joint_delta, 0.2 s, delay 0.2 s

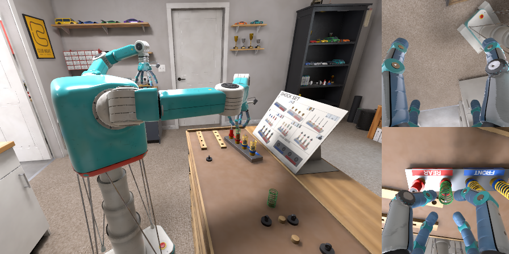R joints 81 40 -63 60 -96 95 10, 592 -242 999, 0 -1 -100, -90 -43 0, 39, tips 0 -26 123, 26 0 123, 0 26 123, -26 0 123. L joints 97 86 -66 114 -63 103 -37, 368 329 1179, -1 0 -100, 0 -100 0, 126, tips 0 73 123, 73 0 123, 0 -73 123, -73 0 123. Torso joints 470. Base. Camera -101 -763 1327, 55 74 -37, 79 -61 -4

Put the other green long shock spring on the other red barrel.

R454635524664527514525503t500499500i501500500m500501500r499500500 L499501500500500500498500 B500500500
